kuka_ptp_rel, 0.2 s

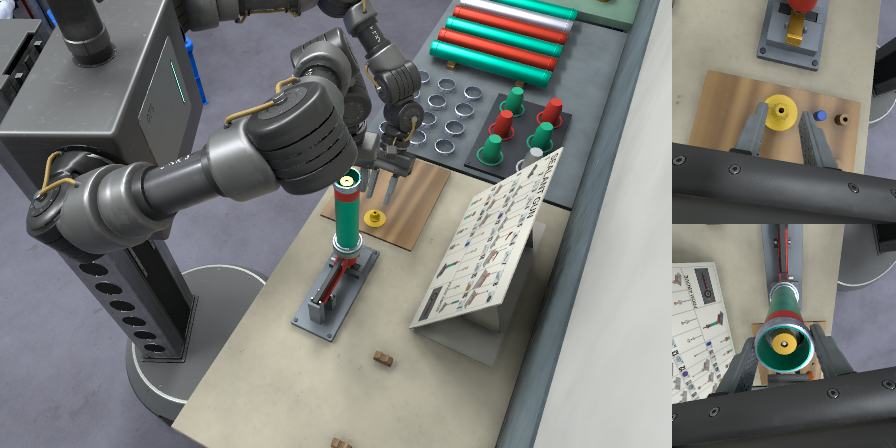R joints 119 5 -107 108 -68 23 117, 449 -37 325, 0 0 -100, -97 25 0, 56. L joints 87 24 -127 81 -30 32 -140, 520 122 80, -25 -52 -82, -90 43 0, 35. Torso joints 722. Base. Camera 472 -694 1109, -4 58 -82, 100 4 -2

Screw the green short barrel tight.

R: PTP_REL {A1 -1.22, A2 0.34, A3 1.72, A4 -0.39, A5 -2.04, A6 -0.27, A7 24.53}
R: GRIP(49.4)
L: PTP_REL {A1 0.05, A2 0.04, A3 0.01, A4 0.10, A5 -0.01, A6 -0.04, A7 0.02}
